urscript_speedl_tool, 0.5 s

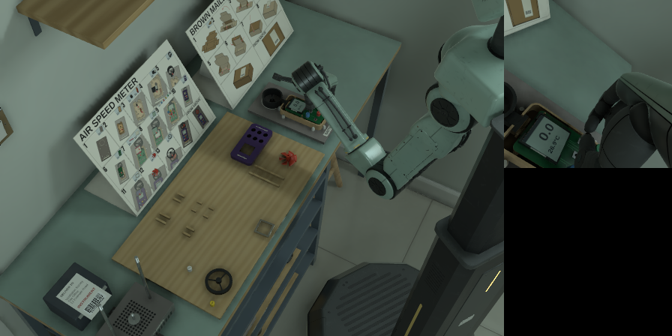R 176 1453 1299, -1 100 -1, 50 1 86, 0, tips 22 42 130, 25 68 131, 8 53 80, -13 50 71. Base. Camera 2288, -1 81 59, 100 1 0

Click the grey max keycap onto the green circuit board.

speedl(in_tool([0.000, -0.001, 0.008, 0.01, -0.09, 0.00]), a=5)
rq_move(255)
set_thumb([0.000, 0.000, 0.000])
set_index([0.000, 0.000, 0.000])
set_middle([0.000, 0.000, 0.000])
set_ring([0.000, 0.000, 0.000])
set_base([0.000, 0.000, 0.000])
